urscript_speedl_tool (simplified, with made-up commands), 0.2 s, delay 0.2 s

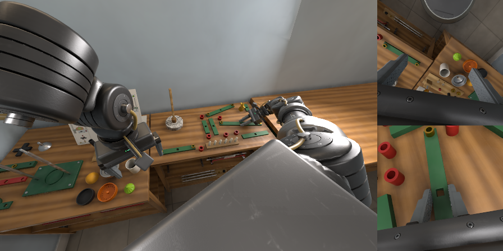R 379 674 596, -71 71 0, 1 0 100, 30. L -137 339 151, 0 100 0, -84 0 -54, 110. Camera 691, 0 76 65, 100 0 0

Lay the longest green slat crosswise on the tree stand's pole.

right: speedl(in_tool([0.084, 0.000, -0.047, 0.00, 0.00, 0.00]), a=5)
right: rq_move(213)
left: speedl(in_tool([0.000, 0.000, 0.000, 0.00, 0.00, 0.00]), a=5)
left: rq_move(0)
